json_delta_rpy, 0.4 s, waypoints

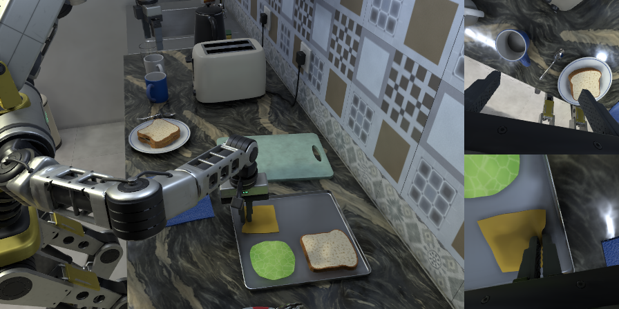R 476 -355 18, 6 -2 -100, -91 41 -6, 5. L 486 272 263, 0 0 -100, 0 -100 0, 110. Base. Camera 143 -919 718, 37 70 -61, 88 -48 -1

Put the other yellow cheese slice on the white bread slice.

{"right": {"position": {"x": 8.0, "y": -3.8, "z": 41.2}, "rotation": {"roll": -1.2, "pitch": -2.5, "yaw": 0.5}, "grip": 0.02}, "left": {"position": {"x": 0.3, "y": -0.2, "z": 0.0}}}
